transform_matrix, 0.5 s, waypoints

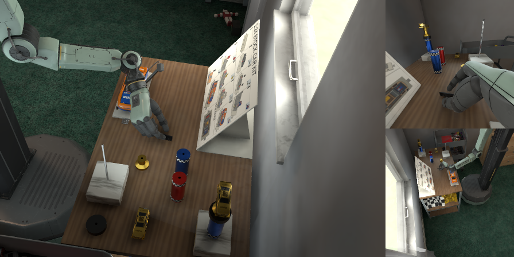R 598 -23 802, 66 -13 -74, -9 -99 10, 11, tips 19 34 149, 21 75 150, 8 52 89, -13 49 79. Camera 760 -844 1850, -5 63 -77, 98 18 9
matrix: 0.750 -0.087 0.655 0.598 0.000 -0.991 -0.132 -0.023 0.661 0.099 -0.744 0.802; gripper: 0.011; thumb: 0.019 0.034 0.149; index: 0.021 0.075 0.150; middle: 0.008 0.052 0.089; ring: -0.013 0.049 0.079

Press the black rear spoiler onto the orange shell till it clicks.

matrix: 0.758 0.220 0.614 0.600 0.228 -0.971 0.066 -0.024 0.611 0.090 -0.787 0.857; gripper: 0.008; thumb: 0.019 0.037 0.149
